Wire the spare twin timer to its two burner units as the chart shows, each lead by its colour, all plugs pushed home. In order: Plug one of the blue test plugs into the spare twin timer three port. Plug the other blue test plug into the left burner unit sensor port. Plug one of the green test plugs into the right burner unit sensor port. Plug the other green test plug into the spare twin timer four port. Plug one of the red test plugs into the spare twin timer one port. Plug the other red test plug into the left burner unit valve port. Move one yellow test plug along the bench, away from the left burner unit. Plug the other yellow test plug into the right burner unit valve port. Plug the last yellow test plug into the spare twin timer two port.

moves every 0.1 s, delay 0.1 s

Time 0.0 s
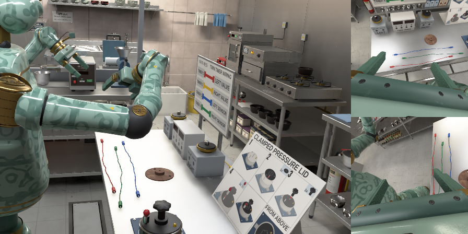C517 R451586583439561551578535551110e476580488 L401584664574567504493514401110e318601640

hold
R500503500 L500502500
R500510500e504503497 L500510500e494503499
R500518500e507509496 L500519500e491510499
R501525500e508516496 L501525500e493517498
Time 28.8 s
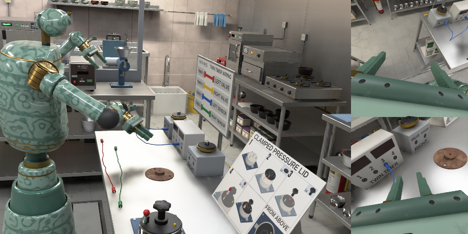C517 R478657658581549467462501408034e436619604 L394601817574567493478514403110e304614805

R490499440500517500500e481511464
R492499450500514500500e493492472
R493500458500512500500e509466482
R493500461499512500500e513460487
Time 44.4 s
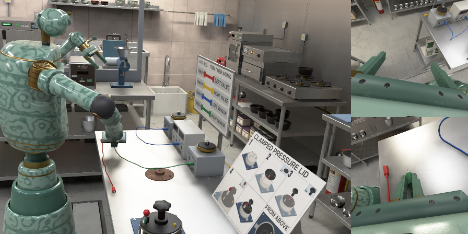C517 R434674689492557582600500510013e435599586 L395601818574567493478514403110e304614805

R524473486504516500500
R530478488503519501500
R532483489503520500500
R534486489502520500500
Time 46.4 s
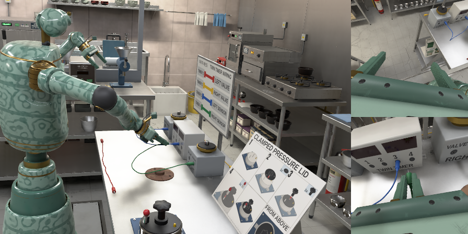C517 R501664662578558525530500405013e439592591 L394601817574567493478514403110e304614805

R519512503499505502500
R510506503
R503501501
hold
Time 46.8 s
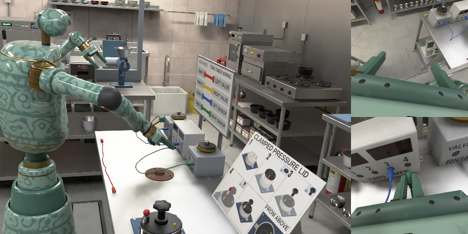C517 R507668663578559521526500403013e441594596 L394601817574567493478514403110e304614805

hold
R504500501501500499500
R507501502e502499506
R508500502
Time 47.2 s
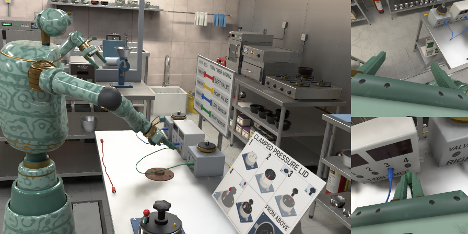C517 R508668663578558521526501403013e442594597 L394601817574567493478514403110e304614805

R506499502
R506499502
R507499502
R508499502
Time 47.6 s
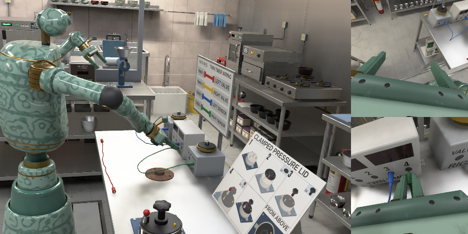C517 R511668664578559521526500403013e442593599 L394601817574567493478514403110e304614805

R509499503
R510499503
R510499503
hold
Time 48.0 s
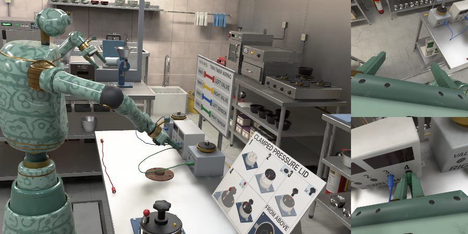C517 R513668664578559521526501403013e443593600 L394601817574567493478514403110e304614805

hold
hold
hold
R502499500
R499499499
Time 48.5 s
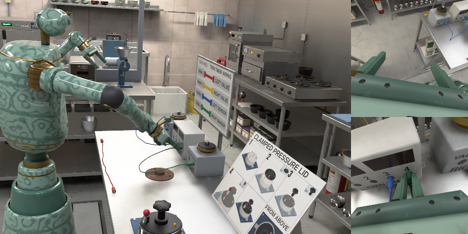C517 R513668664578559521526500403013e443593600 L394601817574567493478514403110e304614805

R498499500
R498499500
hold
hold
R498499500500500500521
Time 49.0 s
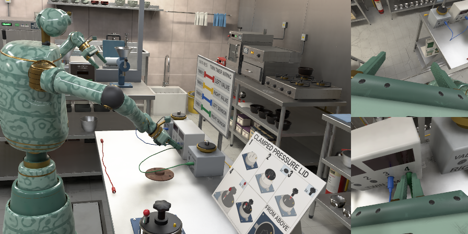C517 R513668664578558521526500403013e443594600 L395601817574567493478514403110e304614805

hold
hold
hold
hold
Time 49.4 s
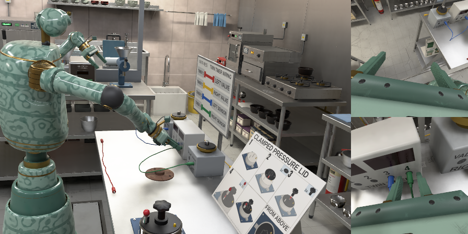C517 R513668664578558521526500403034e443593600 L394601817574567493478514403110e304614805

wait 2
R492489498500499498500
R484479497501498496500
R473478499502493496500
R464483503501487496500
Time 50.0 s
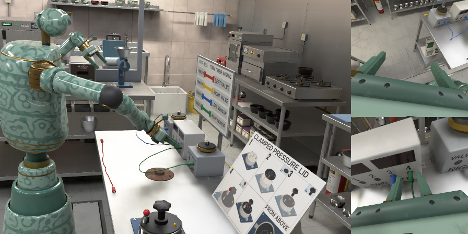C517 R507662664580555525530500405034e441591594 L394601817574567493478514403110e304614805

R461490506501483497500
R461495509501481498500
R460498510501479499500
R460498510501479499500
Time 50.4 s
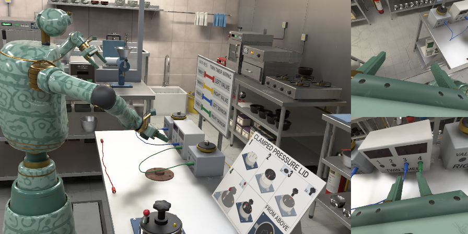C517 R491658668572552546554500416034e435590584 L394601817574567493478514403110e304614805

R459499509501479499500e490496483
R459499509500479499500e491496486
R459498509500480500500
R459498509500480500500
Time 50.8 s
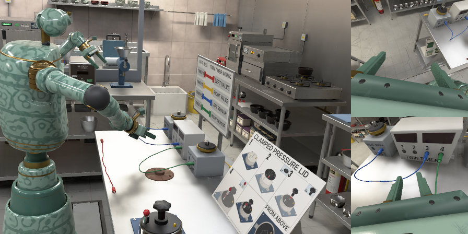C517 R474658672557551565575500434034e431589577 L394601817574567493478514403110e304614805

R458499508500479500500
R458499508500479500500
R458499507499479501500
R458499507499479501500
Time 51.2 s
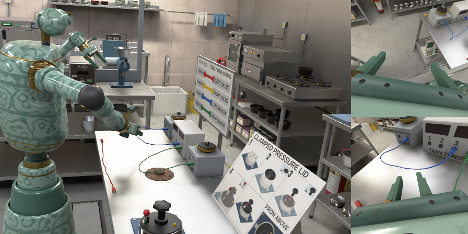C517 R459657676538551577590499455034e428588574 L394601817574567493478514403110e304614805

R458499507499480501500
R458499507498480501500
R458499507498479500500
R458500506498479500500
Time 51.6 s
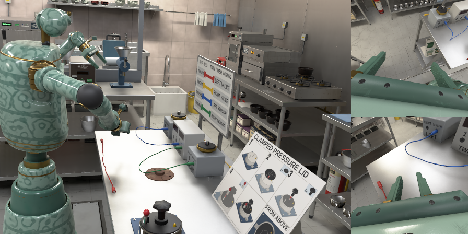C517 R442656679515553583598500483034e429585574 L394601817574567493478514403110e304614805

R459503506497480500500
R461507507497480500500
R465514508497481500500
R471520508497484500500
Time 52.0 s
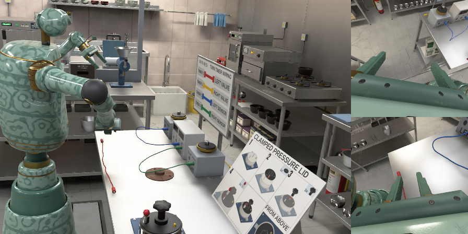C517 R426658683491556582599499511034e434584580 L394601817574567493478514403110e304614805

R482521507497489500500
R491519505498493500500
R496512502
hold
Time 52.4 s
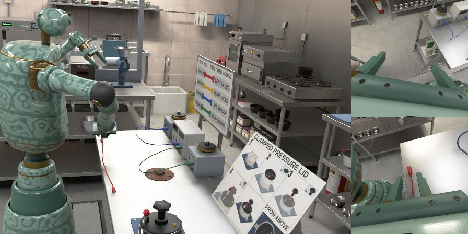C517 R419667686479559578597500526034e437589586 L394601817574567493478514403110e304614805

hold
hold
hold
R498504509
R495510518
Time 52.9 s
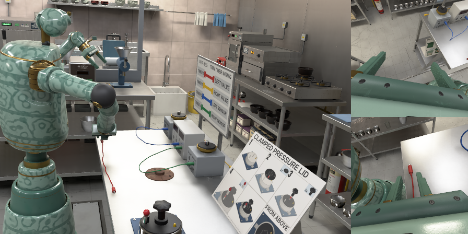C517 R418668687479559578597500526034e438590588 L394601817574567493478514403110e304614805

R494514524
R494515525500499500500
R495515519
R496514512
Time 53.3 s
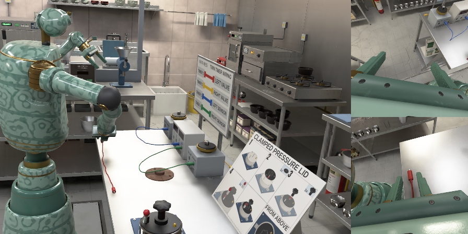C517 R416673696478559578596500527034e442596599 L394601818574567493478514403110e304614805

R497512507
R498510505
R499506502
R500502500
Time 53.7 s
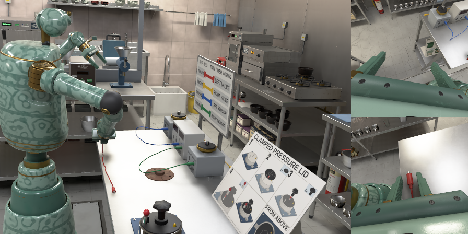C517 R416678699478559578596500527034e442600601 L394601817574567493478514403110e304614805

hold
hold
R500501500499500500466
hold
hold
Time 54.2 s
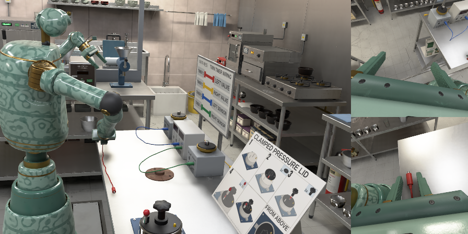C517 R416678699478559578596500527034e442600602 L394601817574567493478514403110e304614805

hold
hold
hold
R500501500
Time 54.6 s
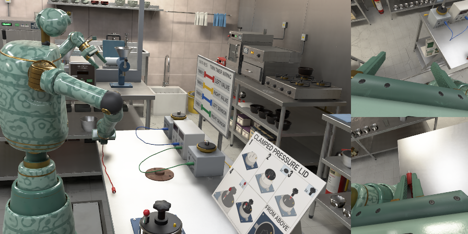C517 R416678699478559578596500527013e442599602 L394601817574567493478514403110e304614805

hold
hold
hold
R503489496502504500500
R508477492504508500500
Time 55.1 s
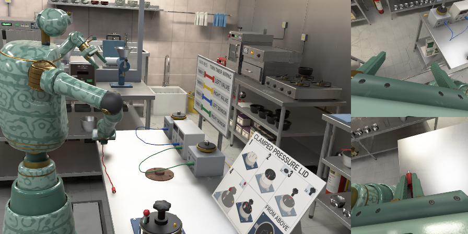C517 R416677698480558579597500525013e442599600 L394601818574567493478514403110e304614805

R517471492505512501500
R525474495504516501500
R531480500503518501500
R533484503502519500500
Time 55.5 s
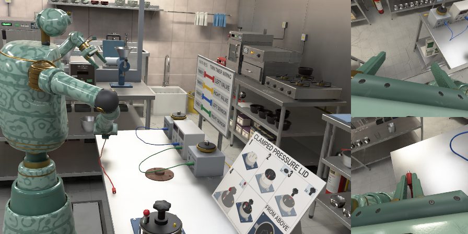C517 R426666696497554584600500504013e439595591 L394601817574567493478514403110e304614805

R534487503502520500500
R534488502502520500500
R534489502502520499500
R534489502501520499500
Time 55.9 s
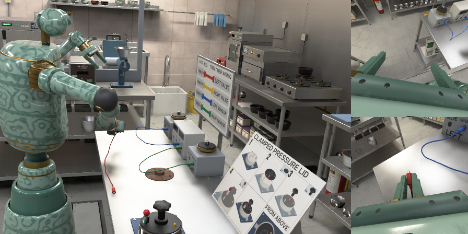C517 R440661697521552583597500476013e439594590 L394601817574567493478514403110e304614805

R533491502500520500500
R533493502500520500500
R534495501500520500500
R534496501500519500500
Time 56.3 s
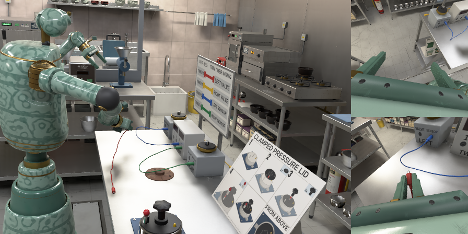C517 R454659697543552574586500449013e440594594 L394601817574567493478514403110e304614805

R533498501500519500500
R532500501499520500500
R532502500499520501500
R532503500499520501500
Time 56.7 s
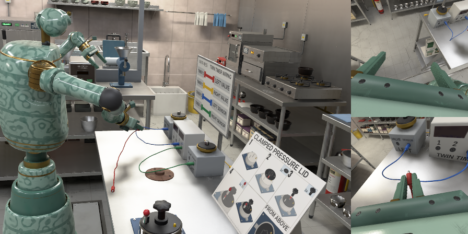C517 R468658697561553559569500427013e442596600 L394601817574567493478514403110e304614805

R532504499499520501500
R532504499499520502500
R533505500499520502500
R534508501498519502500
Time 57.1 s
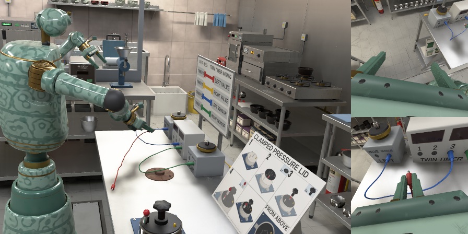C517 R484661696575555536542501409013e444599609 L394601817574567493478514403110e304614805

R535512503498516502500e503505529
R534514505499513503500
R527513505500508502500
R518511504500504502500
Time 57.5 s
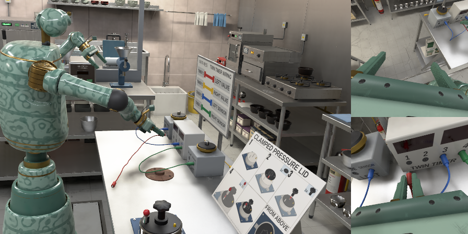C517 R496666697578558523528500404013e445602620 L394601818573567493478514403110e304614805

R509506503
hold
hold
hold
R505500501500501499500
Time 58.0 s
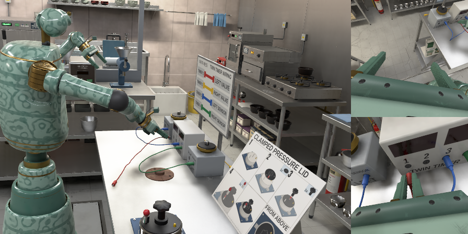C517 R498667698578559522527501404013e445602621 L394601817574567493478514403110e304614805

R509501502
R509501503500501500500
R507500502
R507499502
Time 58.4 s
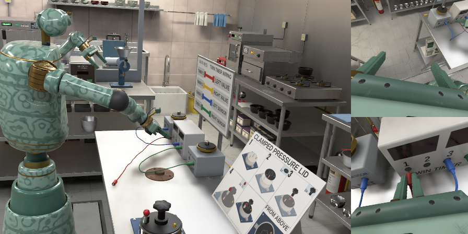C517 R502668699578559521525500403013e445603624 L394601818574567493478514403110e304614805

R508498502
R510499503
R511499503
hold
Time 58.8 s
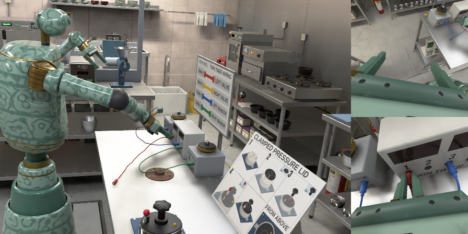C517 R503668699578560520525500403013e445602625 L394601817574567493478514403110e304614805

R507499502
hold
hold
R502499500
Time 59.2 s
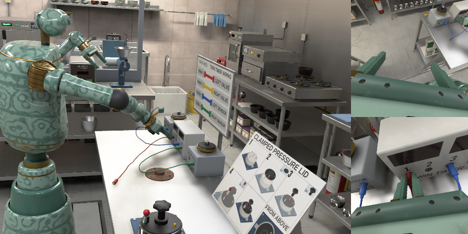C517 R504668699578560520525500403013e445602625 L394601817574567493478514403110e304614805

R499499499
R498499499
hold
hold
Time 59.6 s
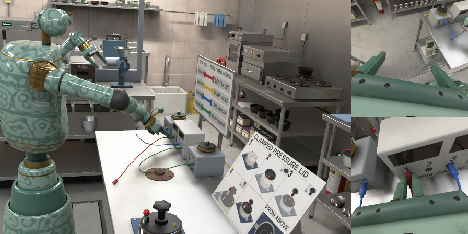C517 R504668699578559521525500403013e445603625 L394601818574567493478514403110e304614805

hold
R498499500500500500521
hold
hold
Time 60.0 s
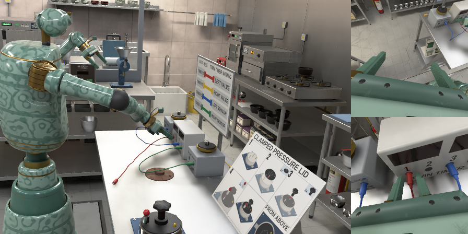C517 R504668699578559521525500403034e445603625 L394601817574567493478514403110e304614805

hold
hold
hold
R494490498
R487480496
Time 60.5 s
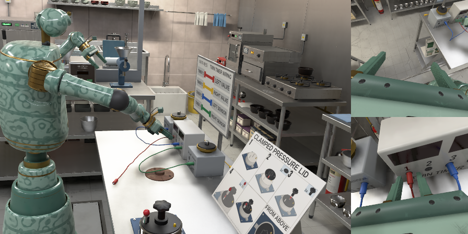C517 R503667699578559521525500403034e445602624 L394601818574567493478514403110e304614805

R481471494500500499500
R477466492e503481485
R475461492
R473459492
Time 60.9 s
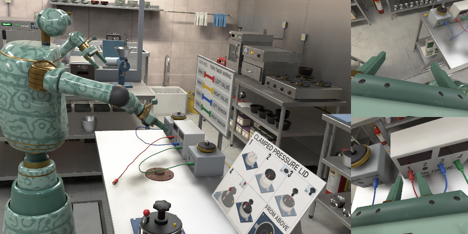C517 R492651696579558521526500403034e446595617 L394601817574567493478514403110e304614805

R475462492500500499500
R478467493
R484475495
R489481497
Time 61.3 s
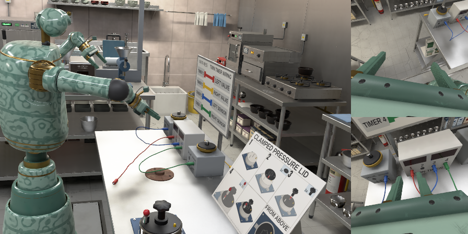C517 R485639694579557521526500403034e446588612 L394601817574567493478514403110e304614805

R494490498
hold
hold
hold
B500503500
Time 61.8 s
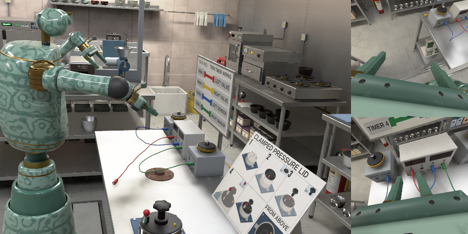C517 R483637694579557521526500403034e446587612 L394601817574567493478514403110e304614805

B499510501
B497519501
B495529501
B495536502
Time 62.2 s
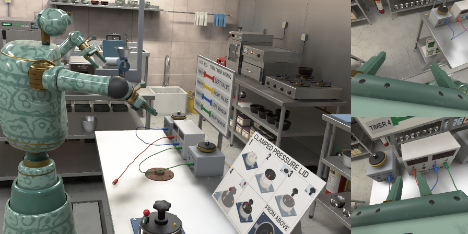C517 R481637699579557521526500403034e444587619 L392601822573568493479514403110e300614812

B494540502
B494541502
B494539502
B495534502
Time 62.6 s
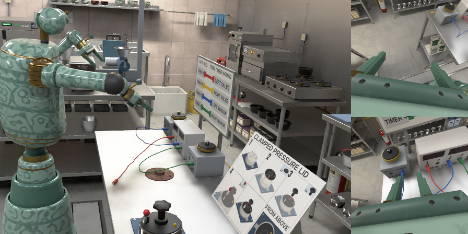C517 R474637715579557521526500404034e437587635 L385601838574567494479514403110e293614827

B496526501
B498516500
hold
hold
